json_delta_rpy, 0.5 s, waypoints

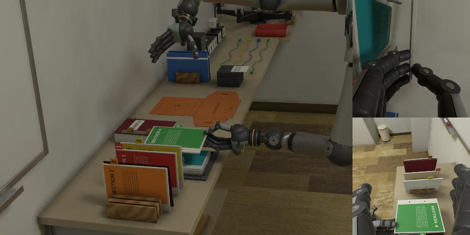R 689 78 410, 1 88 -48, 100 -1 -1, 126, tips 0 -75 145, 23 74 147, 0 74 147, -23 74 147. L 589 54 112, 100 -2 1, -1 13 99, 0, tips 0 9 144, 23 -8 146, 0 -8 146, -23 -7 146. Base. Camera 156 1902 956, 26 -89 -38, -96 -26 -6

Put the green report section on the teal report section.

{"right": {"position": {"x": -0.2, "y": 0.3, "z": 0.2}, "index": {"index_x": 0.0, "index_y": -0.1, "index_z": 0.0}, "middle": {"middle_x": 0.0, "middle_y": -0.1, "middle_z": 0.0}, "ring": {"ring_x": 0.0, "ring_y": -0.1, "ring_z": 0.0}}, "left": {"position": {"x": -0.2, "y": -2.2, "z": -10.5}, "rotation": {"roll": 0.5, "pitch": 2.8, "yaw": 0.0}, "thumb": {"thumb_x": 0.0, "thumb_y": -27.0, "thumb_z": -17.4}, "index": {"index_x": 0.0, "index_y": 17.2, "index_z": -7.9}, "middle": {"middle_x": 0.0, "middle_y": 15.6, "middle_z": -7.1}, "ring": {"ring_x": 0.0, "ring_y": 16.7, "ring_z": -7.9}}, "base": {"forward": 0.0, "left": 0.2, "turn_left": 0.0}}
